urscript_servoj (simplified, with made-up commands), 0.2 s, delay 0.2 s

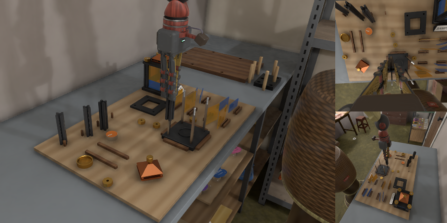R joints -33 15 32 99 0 35 25, 467 289 176, 0 0 -100, 15 -99 0, 18. Torso joints 320. Camera -21 871 546, 56 -66 -50, -74 -67 5
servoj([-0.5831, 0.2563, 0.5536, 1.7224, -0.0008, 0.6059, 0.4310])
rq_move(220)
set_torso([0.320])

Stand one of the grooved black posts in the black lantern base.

servoj([-0.5807, 0.3198, 0.5954, 1.7018, 0.0014, 0.5192, 0.4267])
rq_move(236)
